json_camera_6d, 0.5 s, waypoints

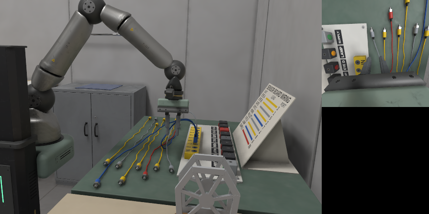R 42 91 1026, -4 100 7, -99 -5 11, 24. Base. Camera 413, 3 -98 -21
{"arm": {"position": [0.042, 0.091, 1.026], "rotation": [-0.112, 0.061, -0.992, -0.993, -0.046, 0.109], "gripper": 0.024}, "base": [0.000, 0.000, 0.000]}

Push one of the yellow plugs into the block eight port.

{"arm": {"position": [-0.008, 0.152, 0.992], "rotation": [-0.117, -0.439, -0.891, -0.985, -0.064, 0.161], "gripper": 0.024}, "base": [0.000, 0.000, 0.000]}
